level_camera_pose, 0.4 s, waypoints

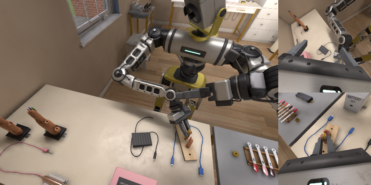R 242 591 268, 40 64 -65, -84 -2 -54, 15. L 167 310 277, -68 62 39, 71 44 55, 110. Base. Camera 1471, 1 74 67, 100 -1 0
R561648317540564435416498446015 L542578319432562539571544555110 B500500500

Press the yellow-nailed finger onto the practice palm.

R550636318530564430409498459000
